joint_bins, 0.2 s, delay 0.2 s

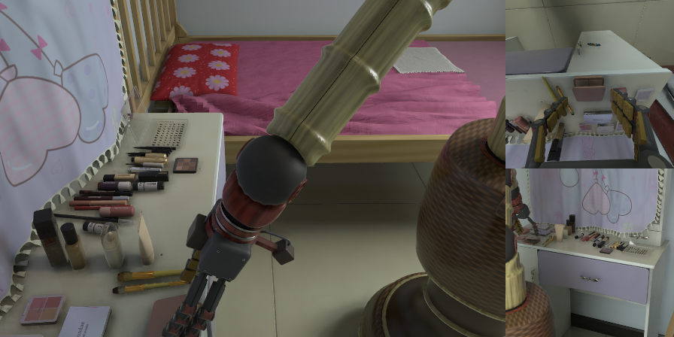R joints -76 37 15 81 -32 27 58, 277 740 63, 32 31 -89, -70 71 0, 92. Torso joints 102. Camera -75 952 607, 56 -57 -59, -72 -70 0

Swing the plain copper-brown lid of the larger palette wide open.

128 130 129 127 126 126 131 177 128
